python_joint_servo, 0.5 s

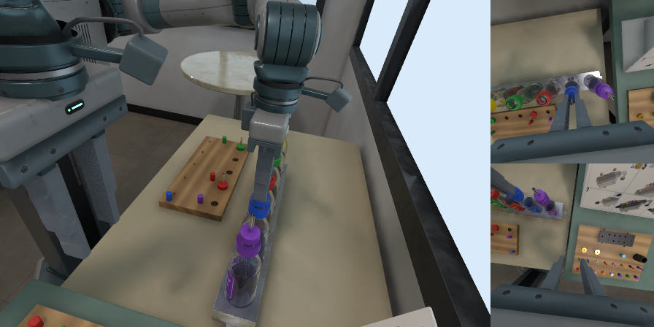R joints 117 56 -101 113 -72 94 -132, 521 -318 308, 0 0 -100, 15 -99 0, 40. L joints 102 1 -97 70 103 -87 76, 650 -87 238, 1 0 -100, 15 -99 0, 13. Torso joints 705. Base. Camera 735 -447 559, -26 77 -59, 92 38 9
right.servo_j([2.035, 0.979, -1.771, 1.981, -1.263, 1.648, -2.304])
right.gripper.move(0.040)
left.servo_j([1.774, 0.020, -1.694, 1.220, 1.796, -1.524, 1.334])
left.gripper.move(0.013)
torso.move(0.705)
base.move(0.000, 0.000, 0.000)

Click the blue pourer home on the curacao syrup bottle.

right.servo_j([2.042, 0.981, -1.768, 1.986, -1.259, 1.652, -2.299])
left.servo_j([1.865, 0.023, -1.653, 1.194, 1.871, -1.606, 1.315])
torso.move(0.703)
